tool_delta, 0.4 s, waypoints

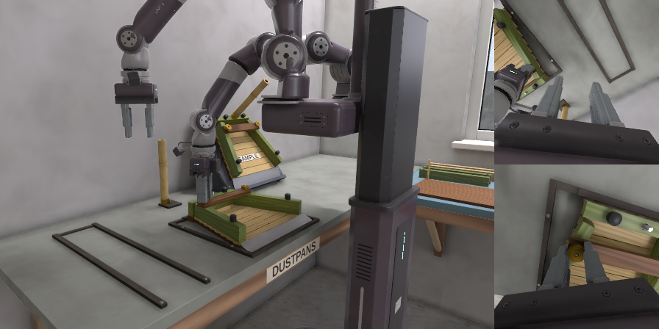R -126 298 976, -1 100 0, 26 0 97, 25. L -276 98 885, 0 100 1, -100 0 -7, 43. Base. Camera 388, 0 20 98, 100 0 0

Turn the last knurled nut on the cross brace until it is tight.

R500500500500500605491 L500500500 B500500500
